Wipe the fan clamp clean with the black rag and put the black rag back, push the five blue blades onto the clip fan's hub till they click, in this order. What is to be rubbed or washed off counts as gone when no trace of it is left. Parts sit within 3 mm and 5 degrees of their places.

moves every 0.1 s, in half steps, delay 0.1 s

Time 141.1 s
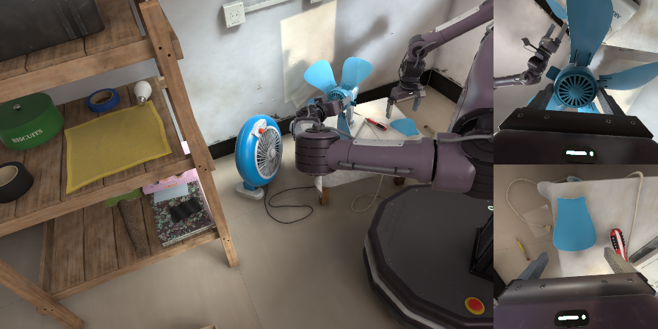C546 R632739530499600502403500476110e686621512 L557688500559527576422543546085e521630379

R503532496505504502500
R499522498
R500512500
R502506499
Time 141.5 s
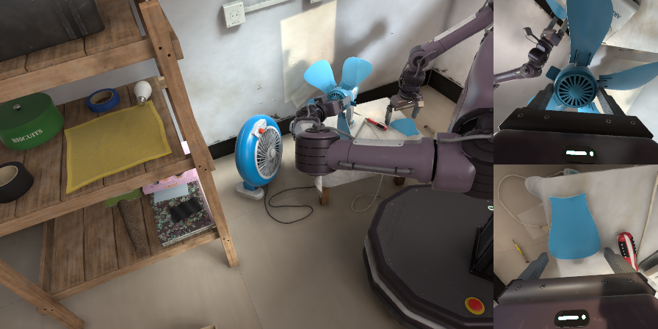C546 R632746530498600505402500478110e685624513 L557688500559527576422543546085e521630379

hold
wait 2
R501500497
R503500496500500500486
hold
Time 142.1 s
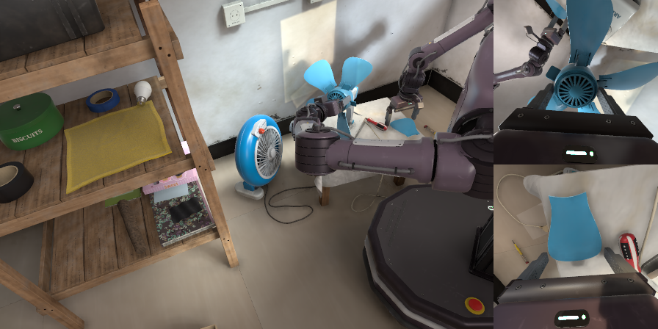C546 R632747530498600505402499478110e685624513 L557688500559527576422543546085e521630379

R502498499
hold
hold
hold
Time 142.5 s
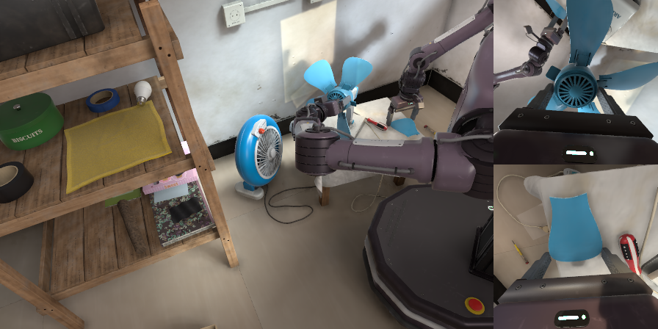C546 R632747530498600505402499478099e685624513 L557688500559527576422543546085e521630379

R500498500502498499490
R500498500502498499490
R502498499500500500490
hold
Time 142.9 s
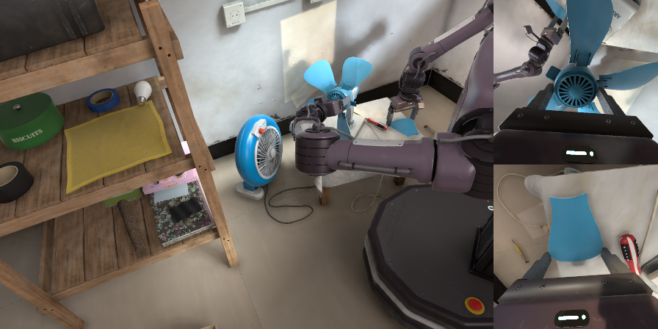C546 R632747530498600505403500477099e685624513 L557688500559527576422543546085e521630379

hold
hold
R499496498
R499492498
R500486500
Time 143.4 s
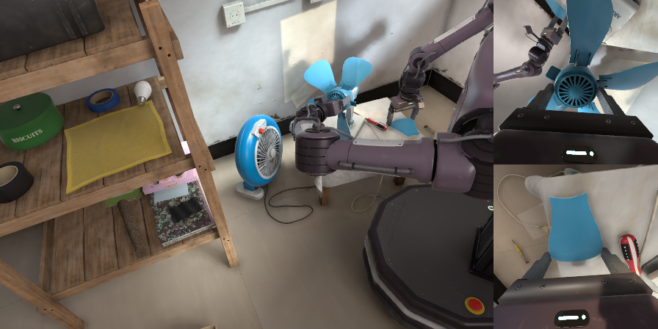C546 R632746530498600505403500478098e685624513 L557688500559527576422543546085e521630379

R500480500
R499472498500498500500
R500468496498494501500
R494468489496486502500
